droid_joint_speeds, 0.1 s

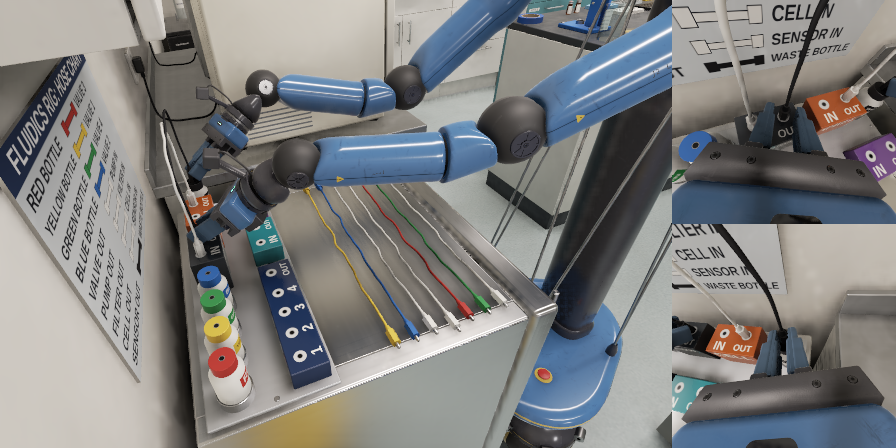R joints 6 45 60 23 -53 153, 854 -232 114, 80 22 -56, 27 -96 1, 13. L joints -16 56 37 12 -38 163, 862 -35 102, 75 -35 -56, -44 -90 -4, 28. Torso joints 609. Base. Camera 803 557 517, -23 -75 -62, -94 35 -7

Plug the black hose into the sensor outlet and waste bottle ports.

[0.00, -0.01, 0.02, -0.01, -0.01, 0.01, 0.70, 0.00, -0.02, 0.04, 0.00, -0.02, 0.00, 0.75, 0.001, 0.000, 0.000, 0.00]
